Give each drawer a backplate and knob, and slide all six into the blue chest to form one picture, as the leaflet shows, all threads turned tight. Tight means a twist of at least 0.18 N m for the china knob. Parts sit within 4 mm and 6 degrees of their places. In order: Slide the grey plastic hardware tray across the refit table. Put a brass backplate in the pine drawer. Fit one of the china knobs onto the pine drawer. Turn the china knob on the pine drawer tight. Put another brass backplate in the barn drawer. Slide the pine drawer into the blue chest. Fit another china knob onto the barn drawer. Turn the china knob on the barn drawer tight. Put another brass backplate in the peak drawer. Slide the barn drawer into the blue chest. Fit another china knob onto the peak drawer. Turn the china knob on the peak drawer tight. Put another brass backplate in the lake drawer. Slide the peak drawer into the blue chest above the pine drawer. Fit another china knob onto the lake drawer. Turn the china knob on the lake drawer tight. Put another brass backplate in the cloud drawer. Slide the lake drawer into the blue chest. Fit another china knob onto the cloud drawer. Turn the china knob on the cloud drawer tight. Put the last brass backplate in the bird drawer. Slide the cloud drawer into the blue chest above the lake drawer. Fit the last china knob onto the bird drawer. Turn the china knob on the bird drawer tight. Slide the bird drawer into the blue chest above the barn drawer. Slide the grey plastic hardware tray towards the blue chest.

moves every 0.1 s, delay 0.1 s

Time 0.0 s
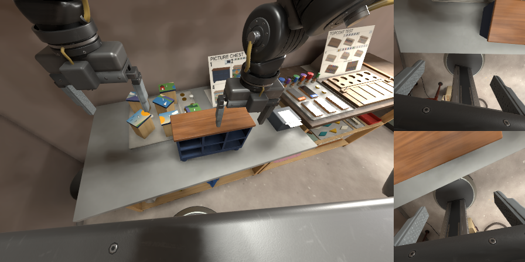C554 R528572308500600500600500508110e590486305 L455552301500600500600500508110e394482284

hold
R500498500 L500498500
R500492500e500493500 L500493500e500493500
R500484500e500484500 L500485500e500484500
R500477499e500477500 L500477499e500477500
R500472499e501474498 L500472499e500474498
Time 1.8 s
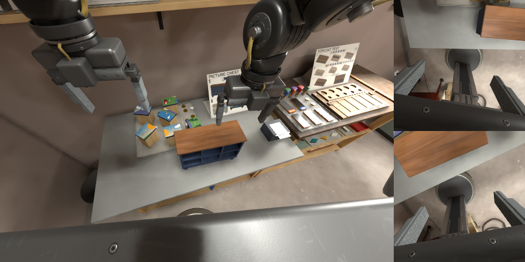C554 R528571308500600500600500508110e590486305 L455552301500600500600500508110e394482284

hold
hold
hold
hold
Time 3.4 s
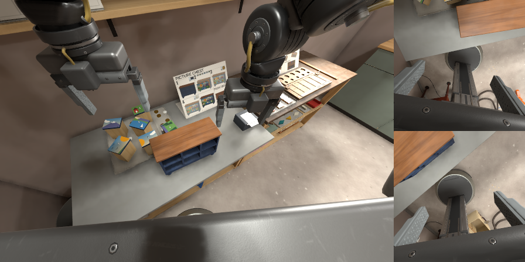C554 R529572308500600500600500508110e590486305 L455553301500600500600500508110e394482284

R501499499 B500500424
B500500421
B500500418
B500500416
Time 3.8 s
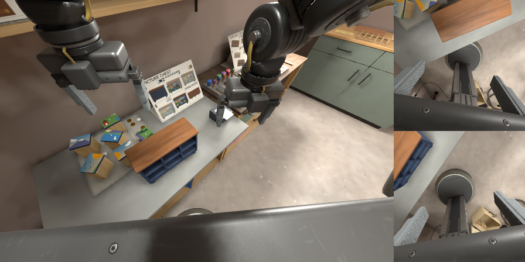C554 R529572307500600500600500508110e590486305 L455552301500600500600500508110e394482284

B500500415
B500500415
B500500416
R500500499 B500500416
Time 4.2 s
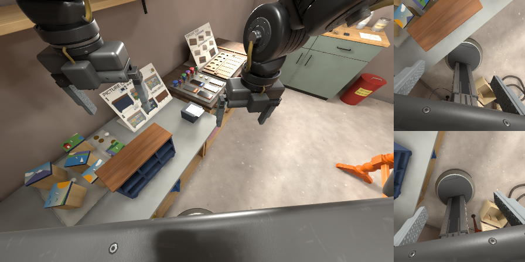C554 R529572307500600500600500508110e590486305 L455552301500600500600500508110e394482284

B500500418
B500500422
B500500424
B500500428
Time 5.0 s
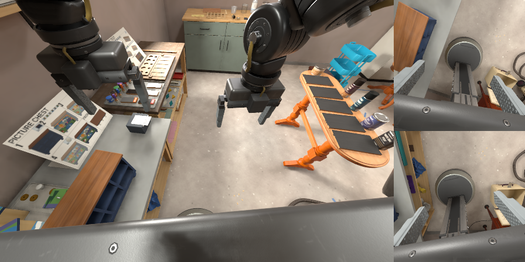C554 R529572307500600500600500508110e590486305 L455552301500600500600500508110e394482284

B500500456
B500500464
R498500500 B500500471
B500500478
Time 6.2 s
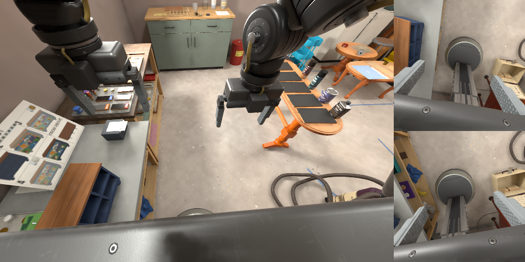C554 R528572307500600499600500508110e590486303 L455553301500600499600500508110e394482282

B448500500
R499501504 B457500500
B469500500
B485500500
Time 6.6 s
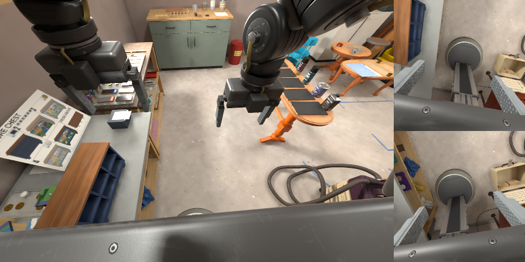C553 R528571308500600501600500508110e590486307 L455552301500600501600500508110e394482286

B497500504
B501500512
B501500522
L498500500 B500500532
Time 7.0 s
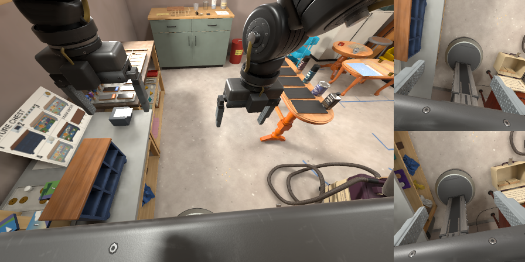C554 R528572307500600500600500508110e589486305 L455552301500600500600500508110e393482284

B500500540
R498498497 B500500549
R498499499 B500500556
B500500563
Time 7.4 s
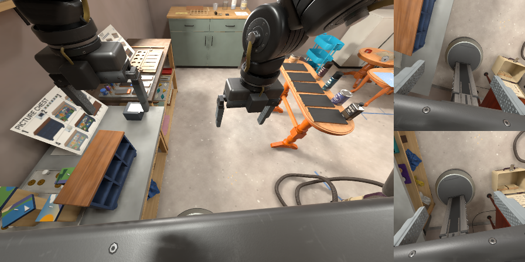C554 R528572308500600500600500508110e590486306 L455552301500600500600500508110e394482284

B500500569
L499500500 B500500574
B500500578
B500500580
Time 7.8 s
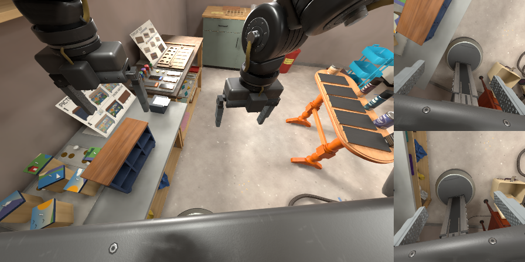C554 R528572307500600500600500508110e589486305 L455552301500600500600500508110e393482283

B500500580
R500500500 B500500581
L501500500 B500500580
B500500579
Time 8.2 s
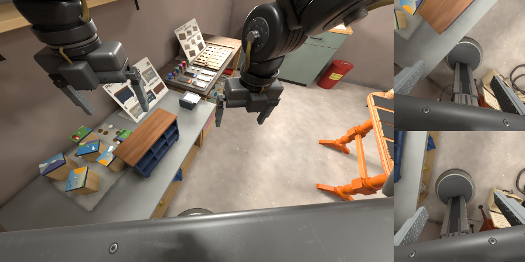C554 R528572308500600500600500508110e590486305 L454552301500600500600500508110e394482284

B500500576
B500500570
B500500564
B500500558
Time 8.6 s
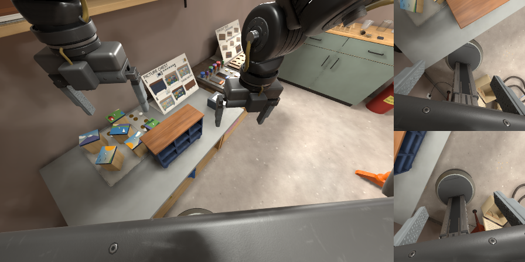C554 R528572308500600500600500508110e590486305 L454552301500600500600500508110e394482284

B500500551
R502500500 L502500500 B500500543
B500500534
B500500525
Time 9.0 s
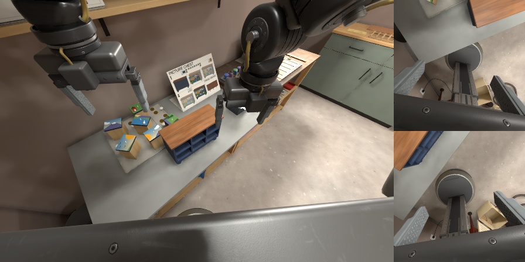C554 R528572308500600500600500508110e589486305 L454552301500600500600500508110e394482284

B500500515
R502500499 L502499500
hold
hold
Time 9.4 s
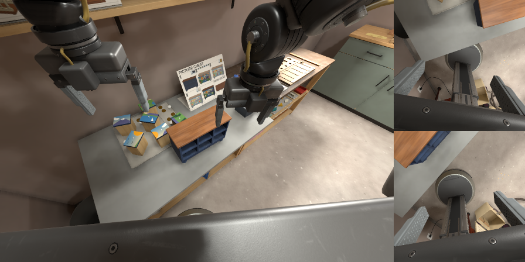C554 R528572308500600500600500508110e590486305 L455552301500600500600500508110e394482284

hold
hold
hold
hold
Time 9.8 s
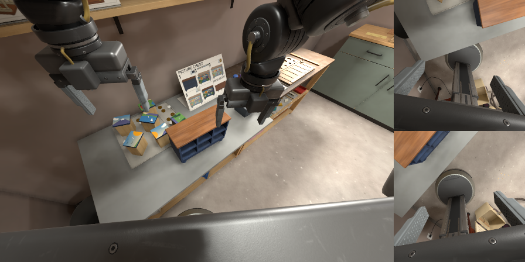C554 R528572307500600500600500508110e590486305 L455552301500600500600500508110e394482284

R500501500e499499502 L500501500e500499502
Re498496505 Le499496505
Re497494508 Le499494507
R500500500e497493509 L500500500e499492508
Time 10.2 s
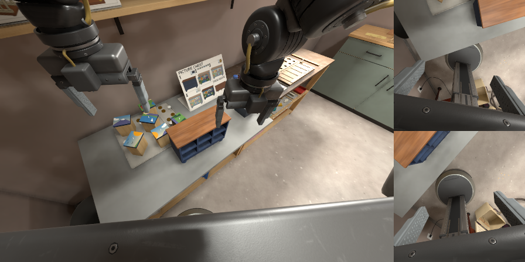C554 R528573307500600500600500508110e589487306 L455554301500600500600500508110e394483285

Re497494508 Le499493507
R500499500e498494506 L500499500e499494506
hold
hold
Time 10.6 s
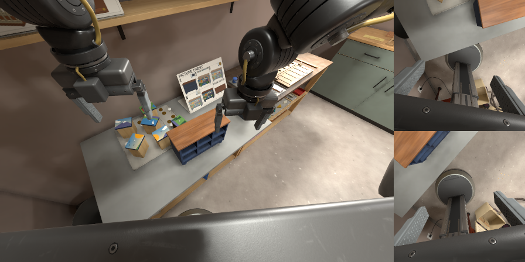C554 R528579307500600500600500508110e588490309 L455559301500600500600500508110e394485287

hold
hold
hold
L499492500500498500460e500491491
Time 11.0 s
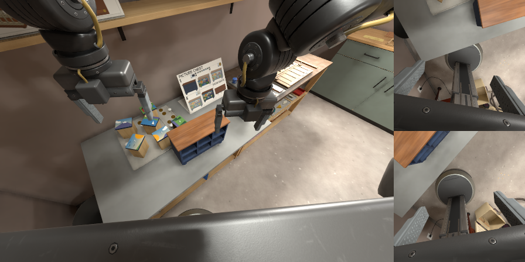C554 R528579307500600500600500508110e588490309 L455560301500600500600500508110e393486288

R500500500 L496485502500495500460e499483482
L487482508500490500460e495480474
L476487515500485500460e490484472
L463504523500477500460e485491475
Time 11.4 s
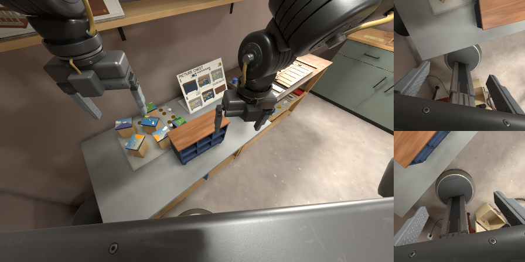C554 R528579307500600500600500508110e588490309 L453556302500600500599500515088e393481282

L453521529500469500460e479504487
L450536532500462500463e475519502
L451544532500457500500e473530512
L455549530501453500500e474535515
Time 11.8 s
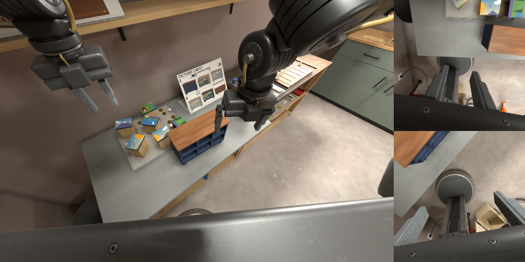C554 R528579308500600500600500508110e588490310 L437561312500600499586500551030e385482277

L458552527501450501500e476537516
L460554525501447501500e478539516
L462556524500445501500e480541516
L464557523500444500500e482542515
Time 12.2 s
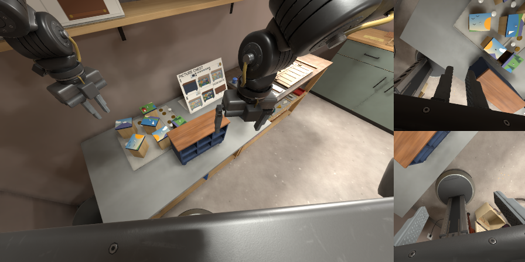C554 R528579307500600500600500508110e588490309 L420581323500600500537500593022e376496282

L465560523500443500500e483546515
L467562521501442501500e484549514
L469562520501442501500e488548513
L471563519501442501500e491547512
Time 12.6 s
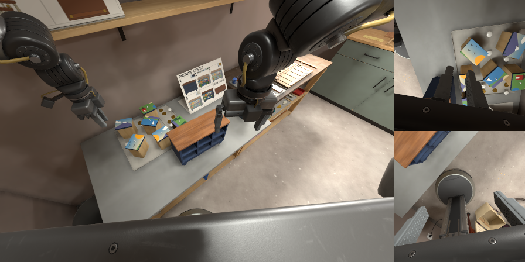C554 R528579307500600500600500508110e588490309 L406604332500600499462501593022e369513288

L473564518501443500500e494546511
L475565517501445500500
L476566516501447500500
L477567515500450500500
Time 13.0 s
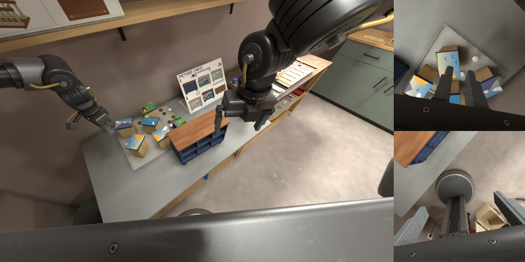C554 R528579307500600500600500508110e588490309 L395628339500600500409500541022e367531293

L478568514500452500500
L480568513501456501500
L483569512501459501500
L486565511501466500500
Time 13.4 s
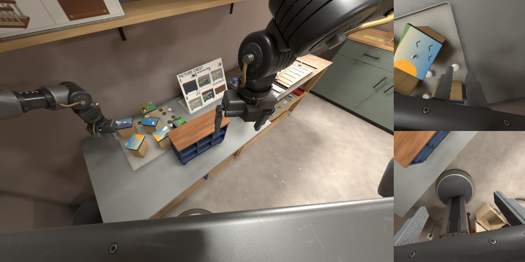C554 R528579307500600500600500508110e588490309 L386654345500600499403500477022e369551297

L489560509501472500500
L494546505501482500500
L498531502501490500500
L501515501501496500500
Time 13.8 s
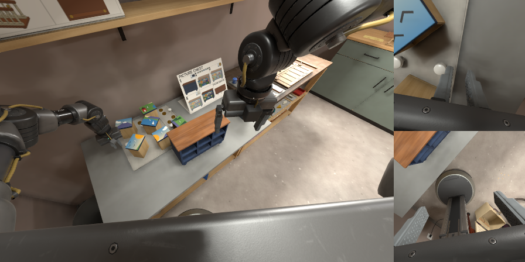C554 R528579307500600500600500508110e588490309 L380677348500600499418500443022e376569300

hold
hold
hold
hold
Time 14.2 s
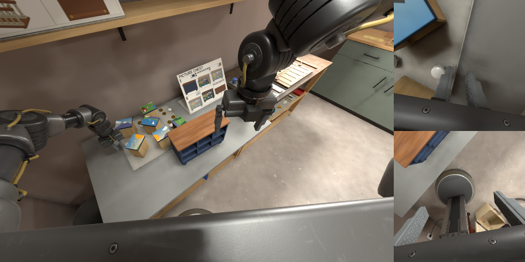C554 R528579307500600500600500508110e588490309 L380681348500600500420500440022e378572300

L500505500
L500511499
L501516499
L500519500
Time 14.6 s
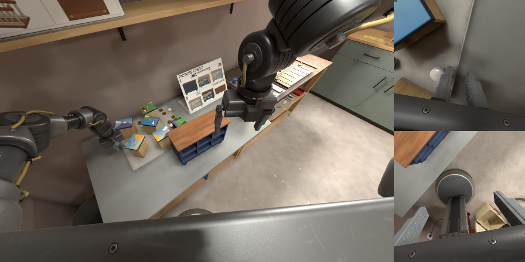C554 R528579307500600500600500508110e588490309 L380684348500600500420500440022e379574300

L501521501
L500522500
L500518500
L500514500
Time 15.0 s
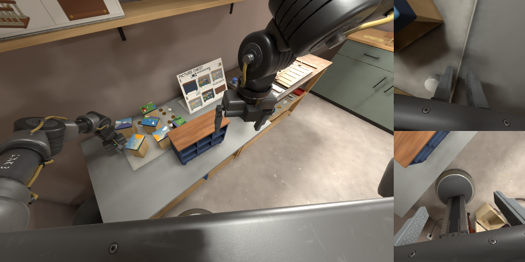C554 R528579307500600500600500508110e588490309 L381692348500600500420500440022e384580301

L500508499
L500503500
hold
L500500500500500500478
hold
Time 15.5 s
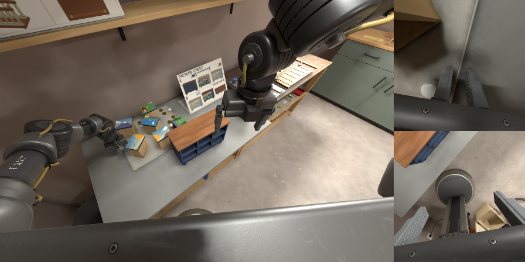C554 R528579307500600500600500508110e588490309 L381695348500600500420500440022e386584301

hold
hold
hold
hold
hold
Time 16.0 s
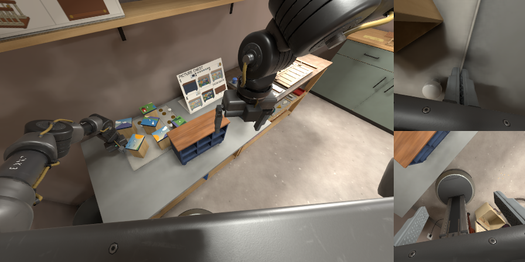C554 R528579307500600500600500508110e588490309 L381695348500600500420500440003e387584301

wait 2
L496500497
L493500494
L486500490
L482500486
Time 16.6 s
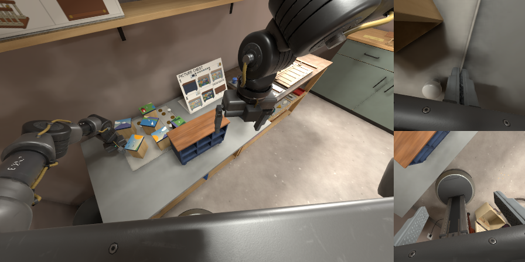C554 R528579307500600500600500508110e588490309 L379695347500600500420500440003e385583300

L479500484
L478500483
L479500483
L479500483
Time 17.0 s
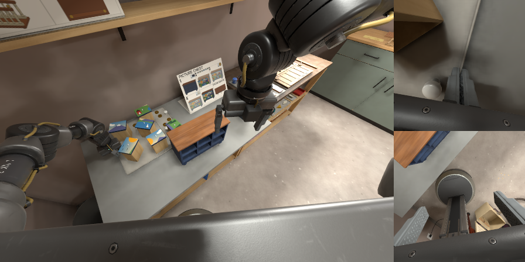C554 R528579307500600500600500508110e588490309 L372695342500600500420501440003e379582297

L479500483e485494491
L478500483
L478500483
L478500483
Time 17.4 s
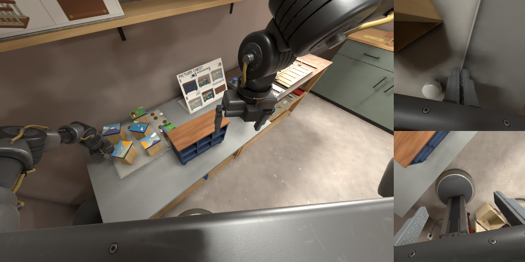C554 R528579307500600500600500508110e588490309 L364695336500600501420501440003e373580293

L479500484
L478500483
L479500483
L478500483
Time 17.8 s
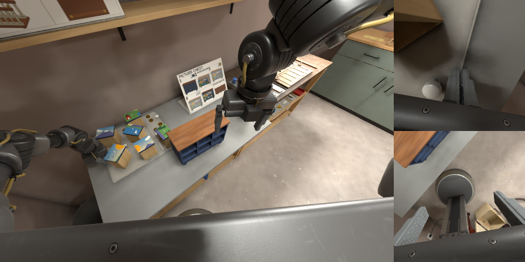C554 R528579307500600500600500508110e588490309 L357695330500600501420501440003e368579288

L479500483
L478500483
L479500483
L478500483
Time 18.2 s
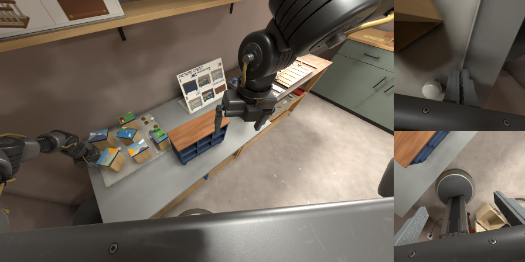C554 R528579307500600500600500508110e588490309 L349695324500600501420501440003e364579284

L479500483
L478500483
L478500483
L478500483
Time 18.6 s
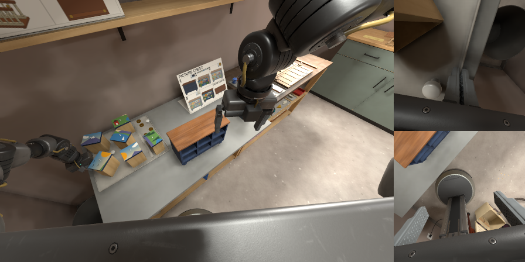C554 R528579307500600500600500508110e588490309 L342695319500600501420501440003e361578280

L479500483
L480500484
L483500486
L488500490
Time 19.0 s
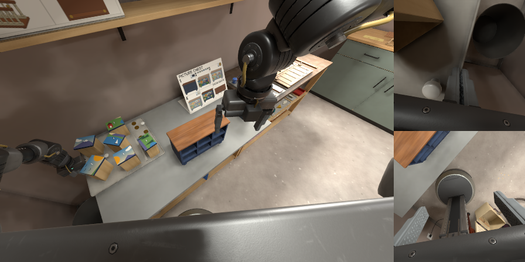C554 R528579307500600500600500508110e588490309 L334695313500600501420501440003e358579276

L494500494
hold
hold
hold
L499500499499499500537
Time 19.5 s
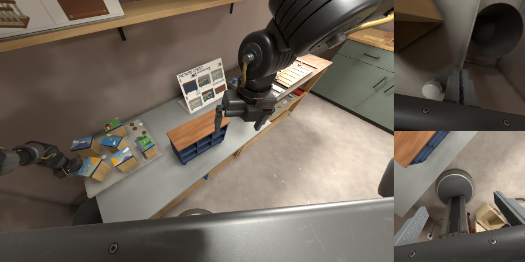C554 R528579307500600500600500508110e588490309 L332695311500600500420500440003e357579275

hold
hold
L499500499
L500500500500500500500
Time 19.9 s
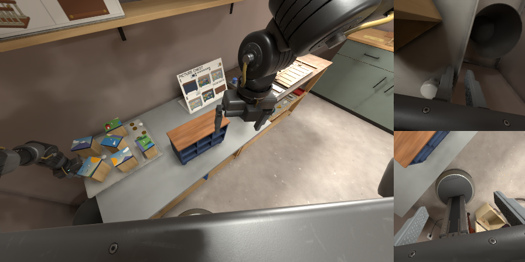C554 R528579307500600500600500508110e588490309 L332695311500600500420500439026e358579275

hold
hold
hold
L501496500500499500500
L501489500500498500500
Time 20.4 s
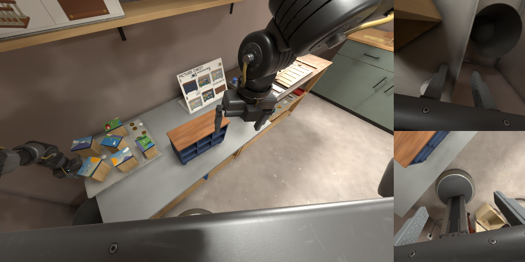C554 R528579307500600500600500508110e588490309 L332695311500600500420500440040e358579275

L500476500500494500500
L500462500500488500500
L505451498500481500500
L513445496500474500500
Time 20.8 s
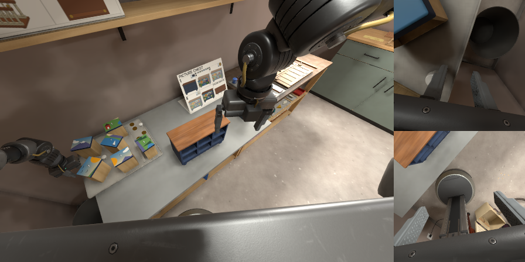C554 R528579307500600500600500508110e588490309 L332686311500600500426500433040e354572272

L525446492500469500482e479463470
L537451488500464500500e483468471
L549460485499461500500e488479474
L557470484499459499500e492489480
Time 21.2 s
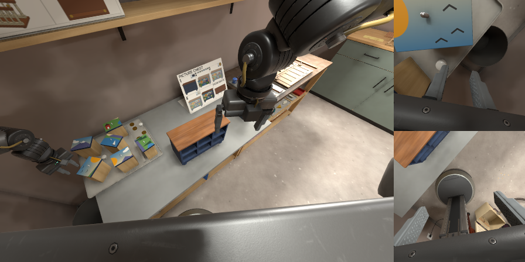C554 R528579307500600500600500508110e588490309 L340666308499600501457500410029e345557261

L562484484499458499500e497499492
L565498485500458499500e501505502
L563514486500461500500e506511515
L559528488500464500500
